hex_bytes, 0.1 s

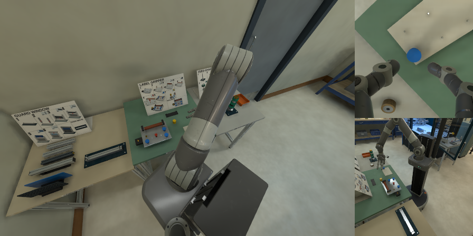R 211 793 588, 0 100 0, -95 0 30, 45, tips 0 -36 176, 30 124 157, 0 33 178, -30 125 157. Base. Head -45 53. Camera 885, 0 80 60, 100 0 0

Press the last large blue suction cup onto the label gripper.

800805808800800800B39800800800800800800800800800800800800800800800800800
